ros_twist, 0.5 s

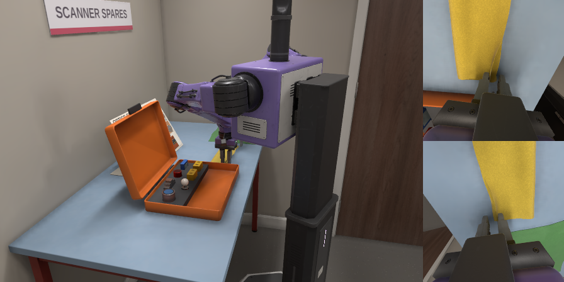R 450 -344 824, 1 0 -100, 94 34 0, 22. L 364 -117 824, 0 0 -100, -94 -34 0, 22. Base. Camera -454 955 1453, 60 -71 -36, -77 -64 -2

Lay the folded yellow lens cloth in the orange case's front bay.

right_twist: {linear: {x: 0.016, y: 0.003, z: 0.016}, angular: {x: 0.01, y: 0.01, z: -0.56}}
right_gripper: {position: 0.028}
left_twist: {linear: {x: 0.016, y: 0.005, z: 0.016}, angular: {x: 0.00, y: 0.00, z: 0.57}}
left_gripper: {position: 0.025}
cmd_vel: {linear: {x: 0.000, y: 0.000}, angular: {z: 0.000}}
